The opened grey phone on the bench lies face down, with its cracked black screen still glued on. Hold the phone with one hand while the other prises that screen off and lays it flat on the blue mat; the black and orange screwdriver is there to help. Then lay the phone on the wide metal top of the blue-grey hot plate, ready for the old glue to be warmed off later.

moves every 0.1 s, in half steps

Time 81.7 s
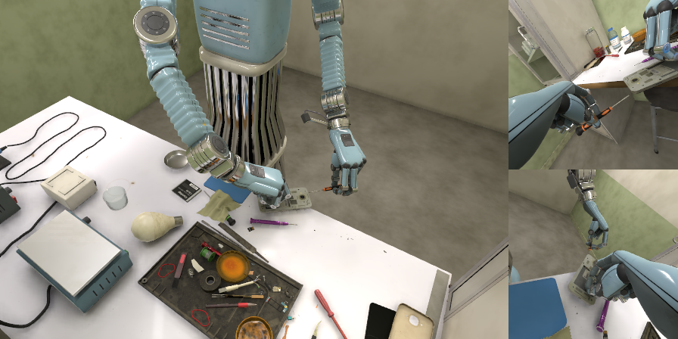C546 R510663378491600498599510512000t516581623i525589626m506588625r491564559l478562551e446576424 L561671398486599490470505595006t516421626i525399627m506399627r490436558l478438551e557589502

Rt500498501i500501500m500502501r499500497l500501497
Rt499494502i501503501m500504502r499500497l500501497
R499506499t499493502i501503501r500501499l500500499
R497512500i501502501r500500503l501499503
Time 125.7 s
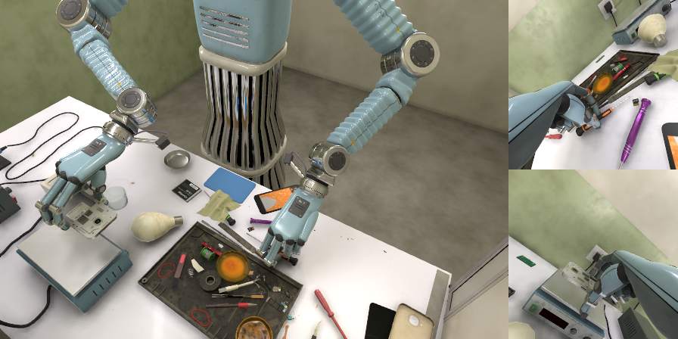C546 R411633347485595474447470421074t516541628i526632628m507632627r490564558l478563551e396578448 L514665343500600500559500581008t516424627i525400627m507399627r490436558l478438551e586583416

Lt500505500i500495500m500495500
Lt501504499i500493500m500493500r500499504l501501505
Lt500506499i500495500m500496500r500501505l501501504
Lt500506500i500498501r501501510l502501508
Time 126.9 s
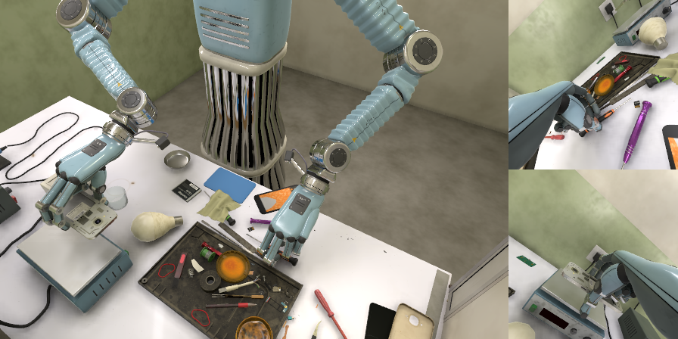C546 R411633347485595474447470421074t516541628i526632628m507632627r490564558l478563551e396578448 L514662343500600500559500581020t516429626i526393628m507392628r490436571l479439562e587582416

L501466504e517460477
Le507462467
Le500464463
Le499464462
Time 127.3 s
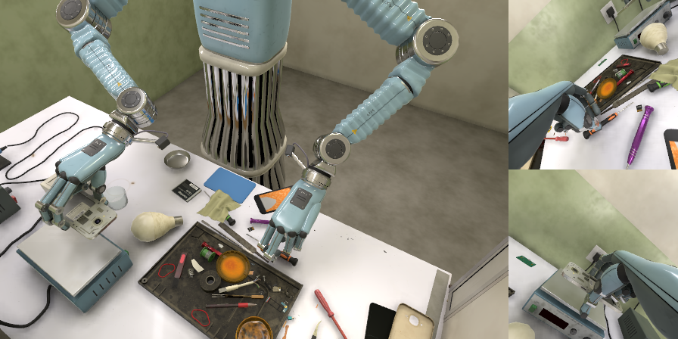C546 R411633346485595474447470421074t516541628i526632628m507632627r490564558l478563551e396578448 L514659343500600500559500581020t516429626i526393628m507392628r490436571l479439563e590574410

Le497466463
Le494468466
Le490468465
L503486506499500501500t499504503i500491500m500492500e499466476
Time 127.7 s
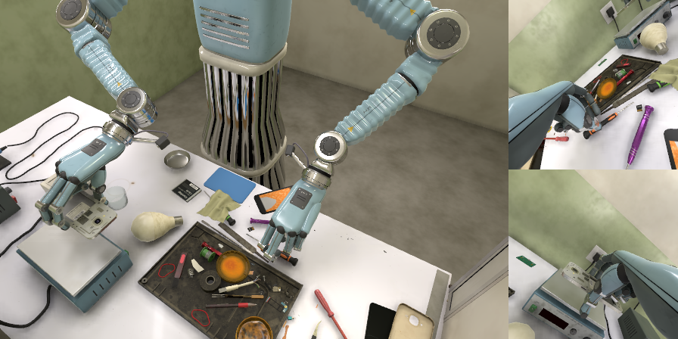C546 R411633347485595474447470421074t516541628i526632628m507632627r490564558l478563551e396578448 L514659343500600499559500581020t516429627i526393628m507392628r490436571l479439563e588567402

L504464516494496503500t499512502e514468500
L506458531487492504500t500508500
L509472548479488507500t501502498
L511488557473484510500t501499498
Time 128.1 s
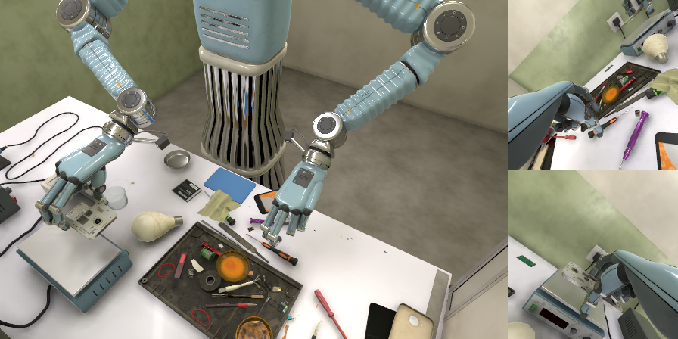C546 R411633347485595474447470421074t516541628i526632628m507632627r490564558l478563551e396578448 L516652351496599487553513584037t516438628i526384628m507385628r490436571l479439563e593565408

L513496558470482510500
L513500558470482510500e509564602
L513500558470480510500e499560600
L511500557470480510500
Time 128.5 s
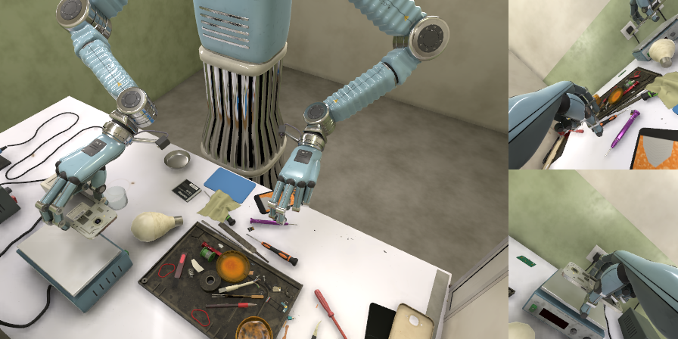C546 R411633347485595474447470421074t516541628i526632628m507632627r490564558l478563551e396578448 L518651362492593465539535585037t516438627i526384628m507384628r490436571l479439563e596578430

R500500500 L513502558470482510500
L513504558470482510500
L511504559470480510500
L510504558470480510500
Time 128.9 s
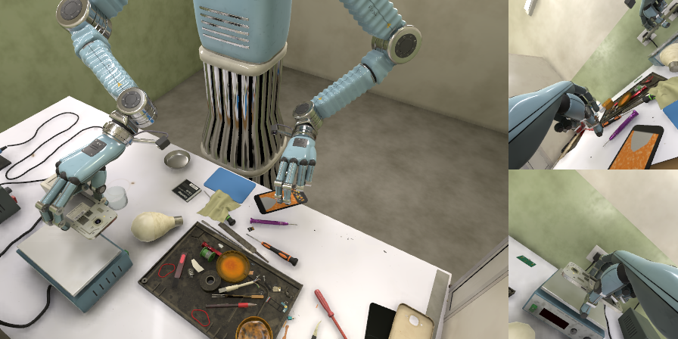C546 R411633346485595474447470421074t516541628i526632628m507632627r490564558l478563551e396578448 L520650373492583444524556579037t516438627i526384628m507384628r490436571l479439563e591588448

L510504558470482510500
L510506558472482509500
Rt501505500i499493500l501500500 L510506558472480509500
L510508555472480509500
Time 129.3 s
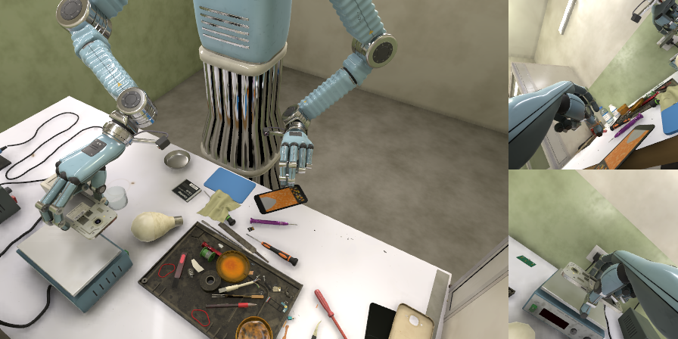C546 R411633346485595474447470421075t516541628i525632628m507632627r490564558l478563551e396578448 L522650385495568426510574567037t516438627i526384628m507384628r490436571l479439563e582596459

L507516552475484509500
L503526545482488507500
L501534535489490503500
L499542527494492500500
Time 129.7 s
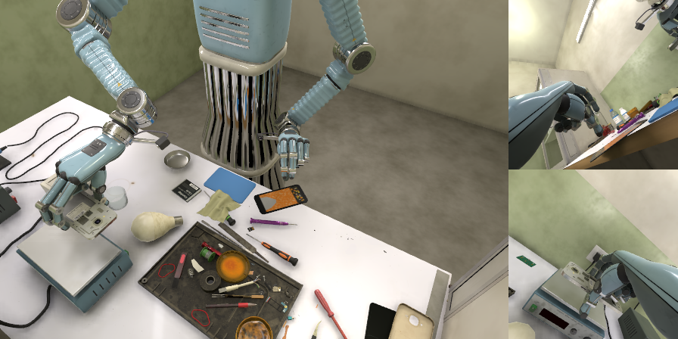C546 R411633346485595474447470421075t517540627i525632628m507632627r490564558l478563551e396578448 L523655393498557418501582557037t516438627i526384628m507384628r490436571l479439563e571603463

L496546521
L496544516
L496542513
L496532510
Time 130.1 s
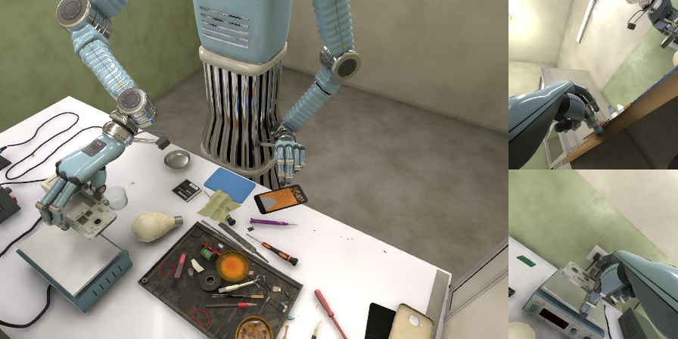C546 R411633346485595474447470421075t517540627i525632628m507632627r490564558l478563551e396578448 L521665397499557418501582557037t516438627i526384628m507384628r490436571l479439563e562608463

hold
hold
L501500501
hold
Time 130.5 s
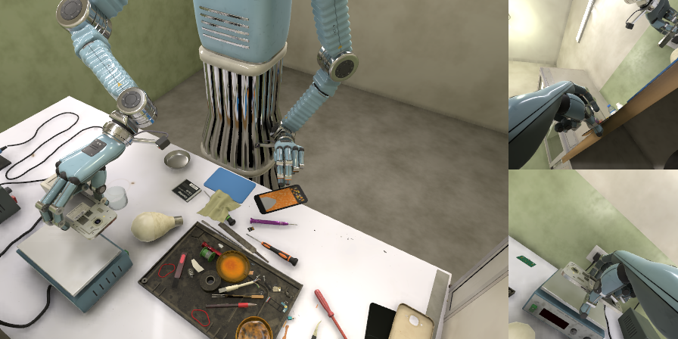C546 R411633346485595474447470421075t517540627i525632628m507632627r490564558l478563551e396578448 L521666397499557418501582557037t516438627i526384628m507384628r490436571l479439563e560609463

L503504497
L504510490
L504512484
L501510482
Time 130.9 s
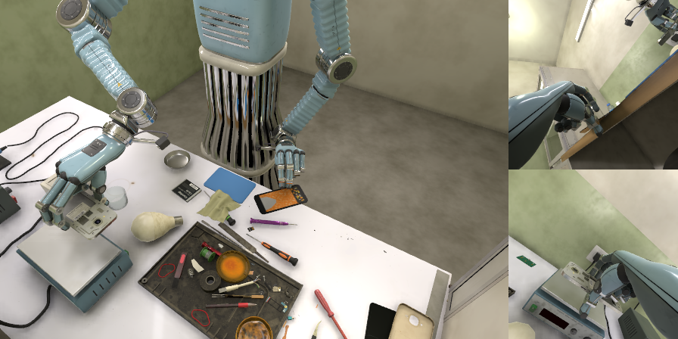C546 R411633346485595474447470421075t517540627i525632628m507632627r490564558l478563551e396578448 L522668395499557418501582557037t516438627i526384628m507384628r490436571l479439563e559610461

L500506483
Rt499506501m500493501 L501502484
L501500487
hold
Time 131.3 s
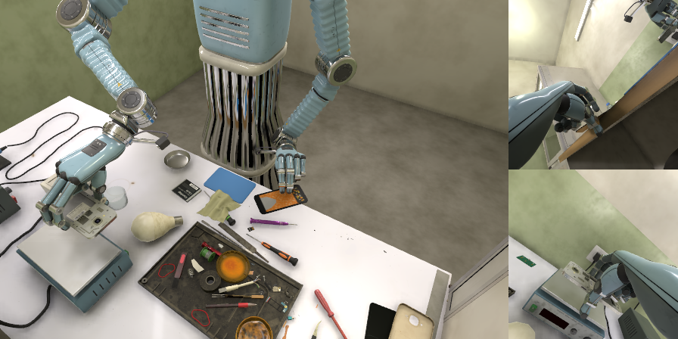C546 R411633346485595474447470421075t516540628i525631628m507632628r490564558l478563551e396578448 L522668392499557418501582557037t516438627i526384628m507384628r490436571l479439563e559610459

L499500499
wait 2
Lt500495500i500505500m500505500
hold
Li500505500m500505500
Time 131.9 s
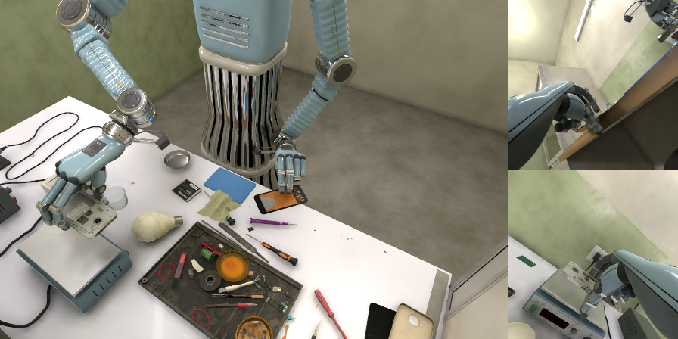C546 R411633346485595474447470421075t516540628i525631628m507631628r490564558l478563551e396578448 L522668391499557418501582557030t516435627i526388628m507388628r490436571l479439563e559610459

Lt500497500i500505500m500505500
Lt500493500i500505500m500505500
Lt500493499i500505500m500505500
Li500505500m500505500
